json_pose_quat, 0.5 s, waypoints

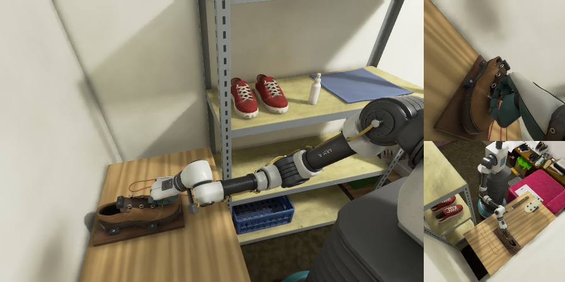R 531 -490 85, 17 -32 -93, 94 -22 24, 0, tips 18 37 106, 19 53 108, 6 43 70, -10 40 63, -21 39 56. Base. Camera 501 34 734, -26 -74 -62, -93 37 -6
{"arm": {"position": [0.531, -0.490, 0.085], "rotation": [0.180, 0.780, 0.598, -0.031], "gripper": 0.000, "thumb": [0.018, 0.037, 0.106], "index": [0.019, 0.053, 0.108], "middle": [0.006, 0.043, 0.070], "ring": [-0.010, 0.040, 0.063], "little": [-0.021, 0.039, 0.056]}, "base": [0.000, 0.000, 0.000]}

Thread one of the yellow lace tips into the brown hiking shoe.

{"arm": {"position": [0.529, -0.466, 0.079], "rotation": [0.195, 0.726, 0.660, -0.005], "thumb": [0.018, 0.039, 0.105], "index": [0.019, 0.050, 0.106], "middle": [0.006, 0.043, 0.067], "ring": [-0.010, 0.040, 0.061], "little": [-0.020, 0.040, 0.055]}, "base": [0.000, 0.000, 0.001]}
